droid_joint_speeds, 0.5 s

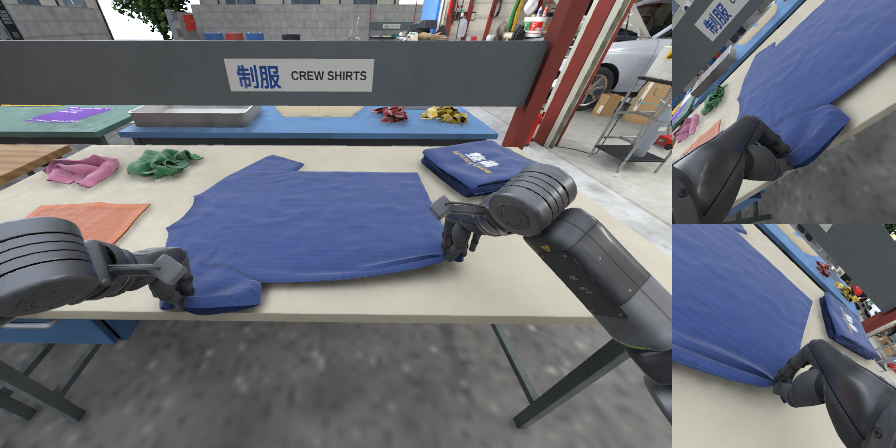R joints 73 41 -39 106 -135 96 -140, 596 -233 845, 0 0 -100, 100 -2 0, 0, tips 16 38 125, 22 53 126, 8 52 126, -13 47 121, -28 49 110. L joints 89 69 -64 129 62 -83 58, 484 261 844, 0 0 -100, -100 1 0, 0, tips 14 -40 125, 21 -51 126, 4 -51 125, -12 -47 122, -28 -49 110. Torso joints 136. Base. Head 0 24. Camera 210 0 1220, 79 0 -62, 0 -100 0

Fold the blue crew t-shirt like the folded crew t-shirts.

[-0.12, 0.18, 0.08, 0.45, 0.12, 0.15, 0.22, 1.00, 0.000, 0.000, 0.000, 0.000, 0.000, 0.000, 0.000, 0.000, 0.000, 0.000, 0.000, 0.000, 0.000, 0.000, 0.000, -0.01, 0.25, 0.06, 0.39, 0.10, -0.03, 0.17, 1.00, 0.000, 0.000, 0.000, 0.000, 0.000, 0.000, 0.000, 0.000, 0.000, 0.000, 0.000, 0.000, 0.000, 0.000, 0.000, 0.000, 0.000, 0.000, 0.000, 0.00, 0.00]
